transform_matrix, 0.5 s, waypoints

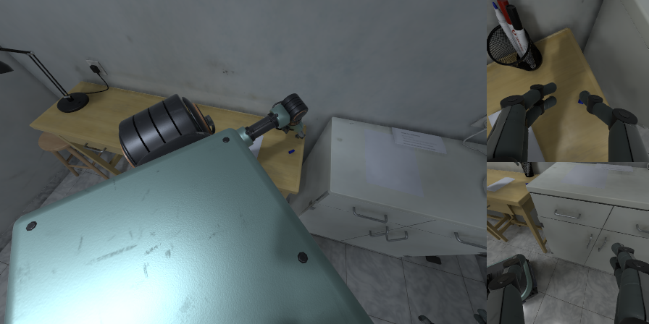R 497 -328 147, 37 70 -61, 90 -44 4, 126, tips 0 -75 146, 12 74 147, -12 74 147. L 541 400 113, 36 15 -92, 29 -96 -4, 34, tips 0 26 145, 12 -25 147, -12 -25 146. Camera 86 58 741, 25 44 -86, 87 -50 0
right matrix: 0.245 0.896 0.371 0.497 0.558 -0.443 0.702 -0.328 0.793 0.035 -0.608 0.147; gripper: 0.126; thumb: 0.000 -0.075 0.146; index: 0.012 0.074 0.147; middle: -0.012 0.074 0.147
left matrix: 0.886 0.288 0.364 0.541 0.249 -0.957 0.150 0.400 0.392 -0.042 -0.919 0.113; gripper: 0.034; thumb: 0.000 0.026 0.145; index: 0.012 -0.025 0.147; middle: -0.012 -0.025 0.146

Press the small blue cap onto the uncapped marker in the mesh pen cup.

right matrix: 0.244 0.896 0.371 0.497 0.558 -0.442 0.702 -0.327 0.793 0.035 -0.608 0.146
left matrix: 0.981 0.181 0.069 0.542 0.180 -0.983 0.026 0.365 0.073 -0.013 -0.997 0.074; middle: -0.012 -0.024 0.147
